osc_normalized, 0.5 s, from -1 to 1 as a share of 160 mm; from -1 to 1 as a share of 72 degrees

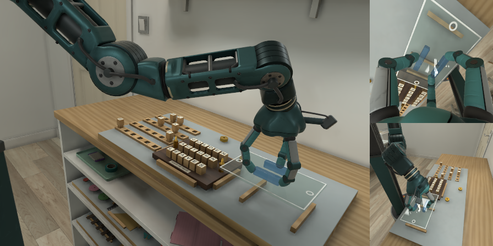R 127 -572 104, 0 -6 -100, -80 59 -4, 63, tips 0 -37 152, 35 20 152, -36 21 152. Base. Camera -396 -437 402, 92 11 -37, 14 -99 6

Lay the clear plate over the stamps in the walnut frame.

[0.403, 0.599, 0.037, 0.000, 0.000, 0.000, 0.35, 0.000, 0.000, 0.000, 0.000, 0.000, 0.000, 0.000, 0.000, 0.000, 0.000, 0.000, 0.000]
